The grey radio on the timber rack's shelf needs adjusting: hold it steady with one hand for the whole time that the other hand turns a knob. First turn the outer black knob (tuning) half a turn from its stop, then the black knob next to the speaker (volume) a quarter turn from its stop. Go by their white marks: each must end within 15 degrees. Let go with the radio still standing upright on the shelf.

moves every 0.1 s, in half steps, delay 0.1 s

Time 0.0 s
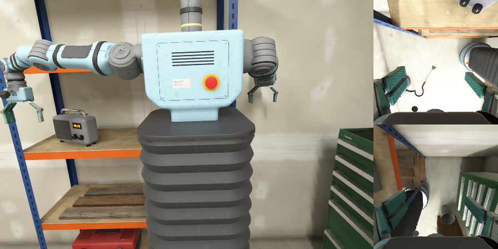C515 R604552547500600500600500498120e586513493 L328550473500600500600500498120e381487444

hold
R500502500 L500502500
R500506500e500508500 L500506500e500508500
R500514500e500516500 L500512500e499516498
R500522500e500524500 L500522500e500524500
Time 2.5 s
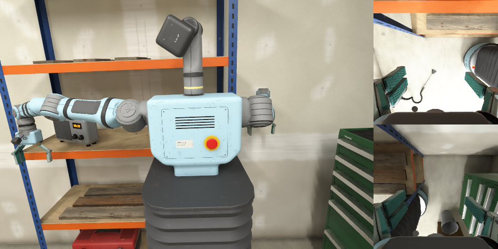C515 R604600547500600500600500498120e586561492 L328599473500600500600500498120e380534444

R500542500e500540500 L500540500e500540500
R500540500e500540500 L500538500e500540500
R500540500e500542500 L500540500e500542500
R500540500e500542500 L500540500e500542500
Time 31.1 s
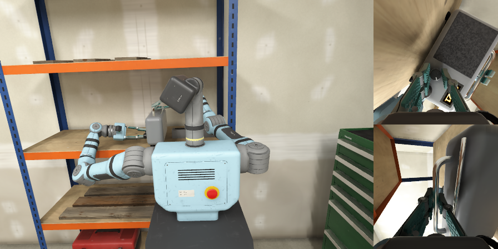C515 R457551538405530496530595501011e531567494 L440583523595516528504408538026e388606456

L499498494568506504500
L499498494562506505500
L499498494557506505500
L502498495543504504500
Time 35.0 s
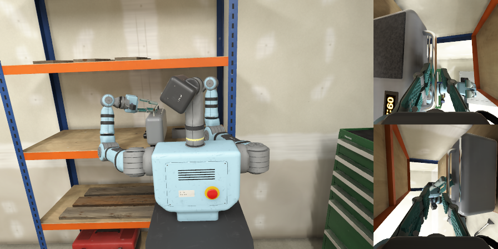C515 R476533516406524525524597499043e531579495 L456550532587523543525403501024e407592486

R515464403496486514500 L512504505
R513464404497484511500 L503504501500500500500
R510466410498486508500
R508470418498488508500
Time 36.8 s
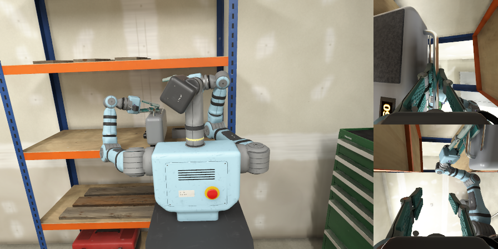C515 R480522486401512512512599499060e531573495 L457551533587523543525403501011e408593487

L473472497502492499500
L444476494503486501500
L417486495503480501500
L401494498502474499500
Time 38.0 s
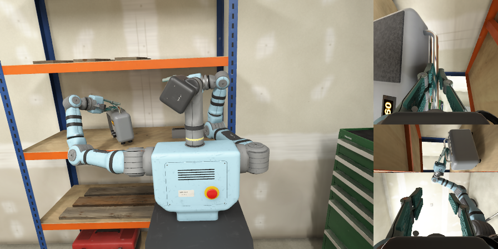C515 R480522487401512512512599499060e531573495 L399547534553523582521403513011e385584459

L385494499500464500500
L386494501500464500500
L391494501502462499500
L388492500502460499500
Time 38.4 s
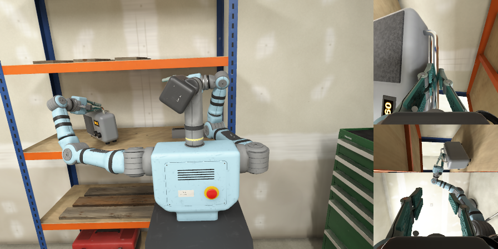C515 R480522487401512512512599499060e531573495 L373547535530524593517403519011e384580457

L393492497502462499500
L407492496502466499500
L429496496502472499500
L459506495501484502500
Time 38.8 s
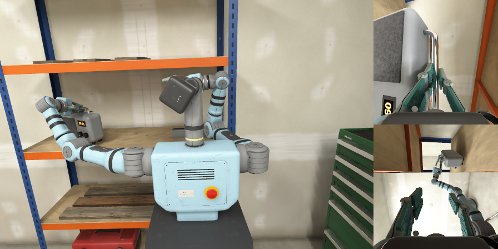C515 R480522487401512512512599499060e531573495 L350548535506523597511403523011e385577458

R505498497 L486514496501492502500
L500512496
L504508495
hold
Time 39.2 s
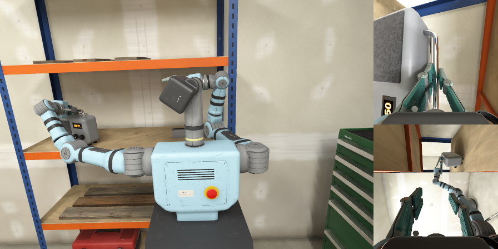C515 R480522486401512512512599499060e531573495 L346550535499522598510403522011e383579455

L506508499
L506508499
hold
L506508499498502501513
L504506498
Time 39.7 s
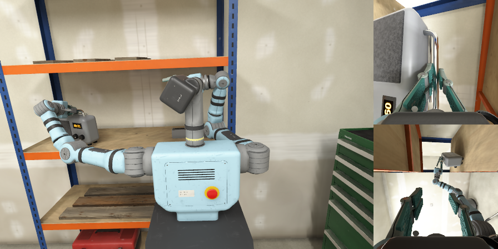C515 R480522486401512512512599499060e531573495 L346550534499522598510403522011e383579455

L504504498
L504500500
L504498498
L504496491
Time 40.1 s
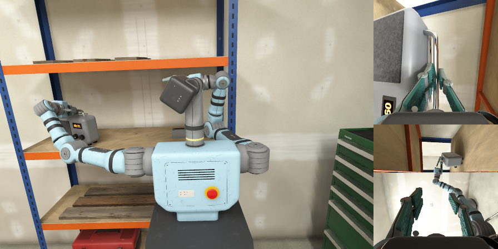C515 R480522486401512512512599499060e531573495 L346550534499522597510403522018e384579456

L502494483
L500492470
L498490460
L492482445
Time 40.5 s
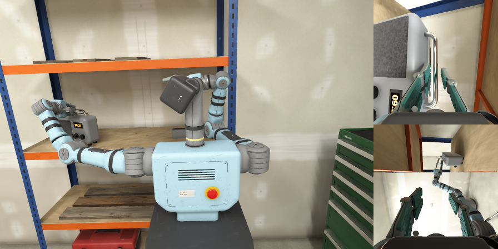C515 R480522486401512512512599499060e531573495 L346549529499522597511403522024e382579450

L487472432
L481462433
L477456442500502500536
L480456456
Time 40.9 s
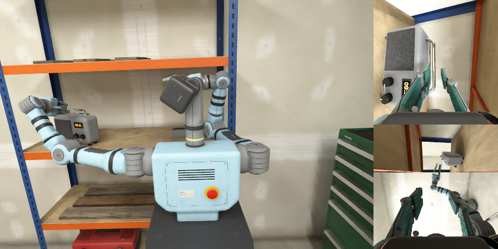C515 R480522486401512512512599499060e531573495 L342542515500522598511403522024e382571450

L488462470
L492472482
L494482489
L497492495
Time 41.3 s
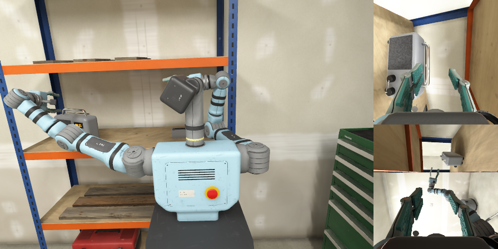C515 R480522486401512512511599499060e531573495 L340535509501522598511403522060e385560451

hold
hold
hold
hold
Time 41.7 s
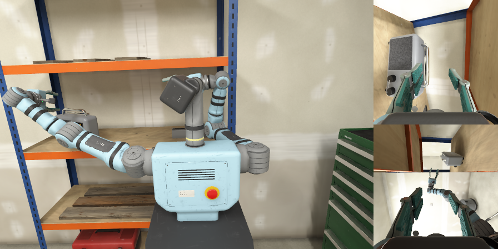C515 R480522486401512512512599499060e531573495 L339535509500522597511403522060e385560451

hold
hold
L503498501
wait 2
L500498500
hold
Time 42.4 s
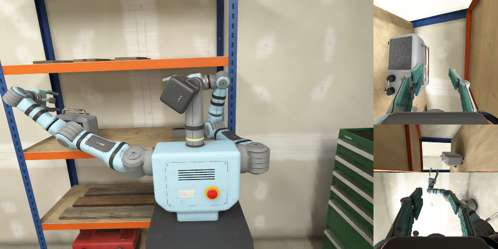C515 R480522486401512512512599499060e531573495 L339534509500522597511403522060e385560452

hold
hold
hold
hold
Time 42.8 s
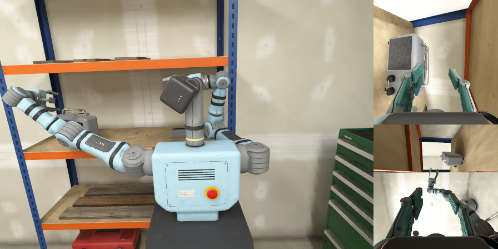C515 R480522486401512512512599499060e531573495 L339534509500522597511403522060e385560452

hold
hold
hold
hold
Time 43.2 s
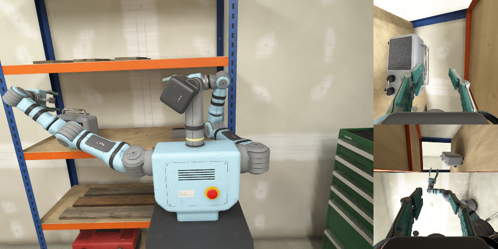C515 R480522486401512512512599499060e531573495 L339534509500522597511403522060e385560452

hold
hold
hold
hold
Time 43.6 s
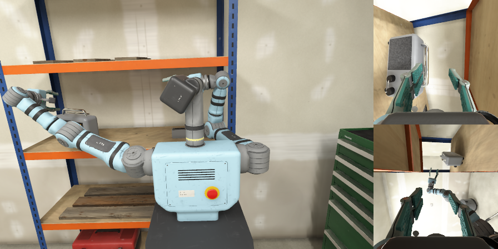C515 R480522486401512512512599499060e531573495 L339534509500522597511403522060e385560452

done
